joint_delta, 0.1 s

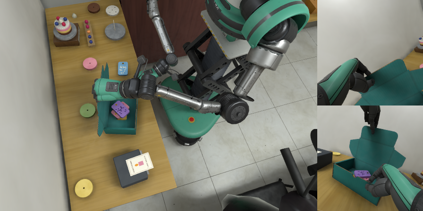R joints 64 12 -108 94 -10 -76 131, 471 107 868, 45 34 -83, 89 -20 41, 0, tips 17 42 124, 16 54 125, 6 44 63, -10 42 56, -22 41 51. L joints 38 31 -25 96 46 -53 6, 624 137 1051, 34 -28 -90, -84 34 -42, 0, tips 15 -40 123, 17 -52 125, 6 -44 63, -10 -41 57, -22 -41 51. Torso joints 331. Base. Camera 602 552 1792, -20 -36 -91, -93 36 6

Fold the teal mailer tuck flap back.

R500500499501499499500501t499523489i505474486m500500499r499500500l500500500 L485504505512495520498500t503475488i505525487m500500499r500499499l500499500
